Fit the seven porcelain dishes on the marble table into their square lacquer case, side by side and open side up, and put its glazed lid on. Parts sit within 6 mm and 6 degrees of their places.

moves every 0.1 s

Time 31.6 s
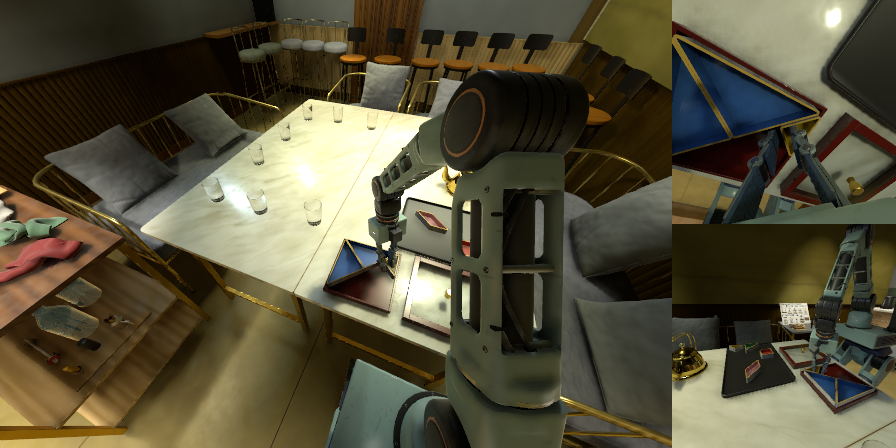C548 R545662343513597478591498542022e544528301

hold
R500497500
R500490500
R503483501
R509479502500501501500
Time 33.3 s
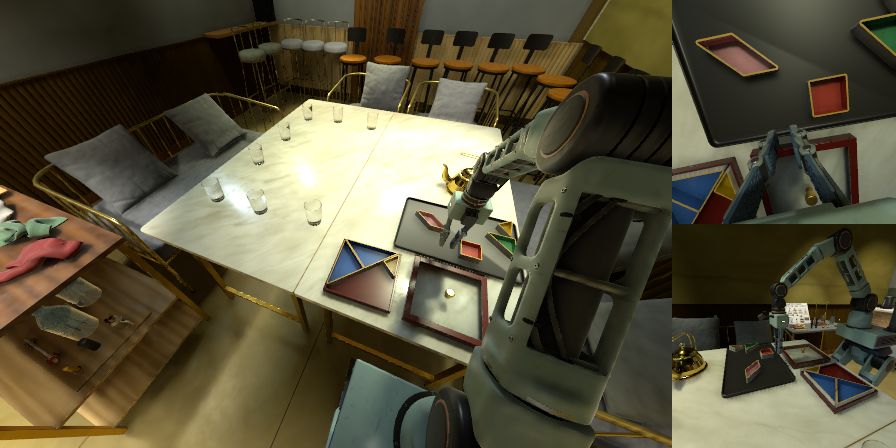C548 R599652358499600498595500467022e569528296

R539503511502506499500
R532505509
R523506506
R513506503
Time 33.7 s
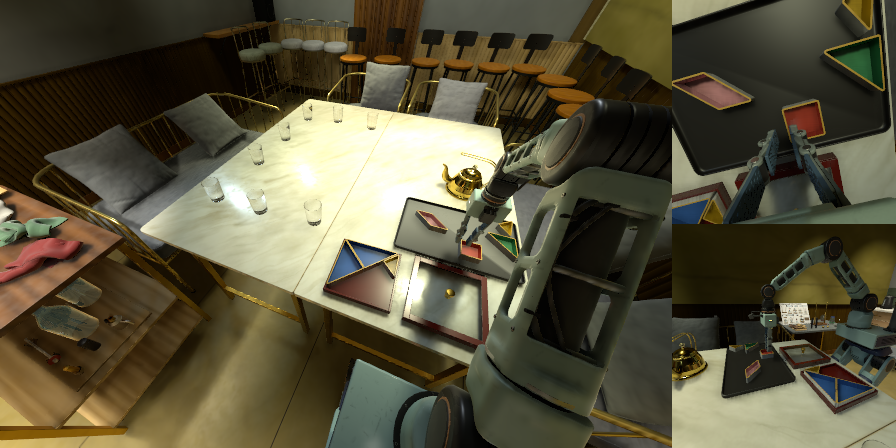C548 R612653361499600499593500462022e576534299

R506505502
R502503501
hold
hold
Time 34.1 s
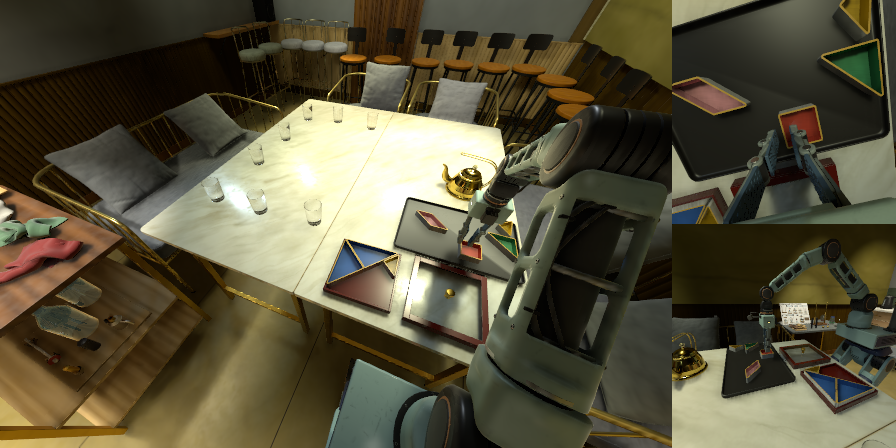C548 R615655362500600500593500462022e577536299

hold
hold
R499505499
R498510498
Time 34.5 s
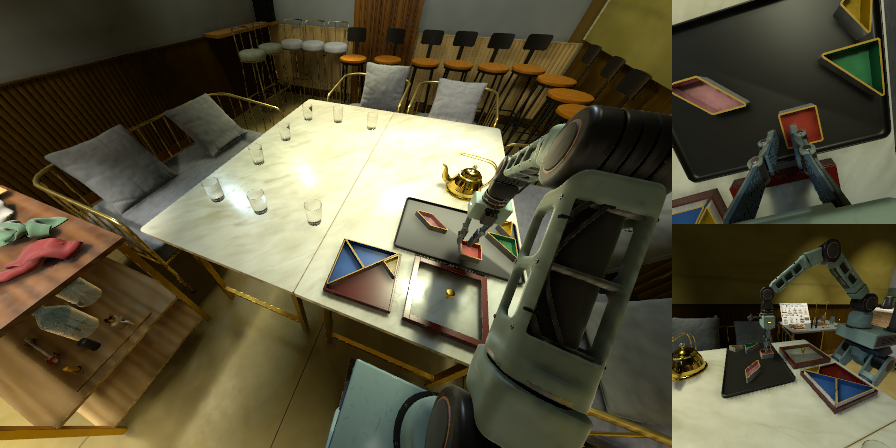C548 R614656362500600500593500462022e577536299

R498515498501501500500
R498516499
R500513500500500500500
R500509500
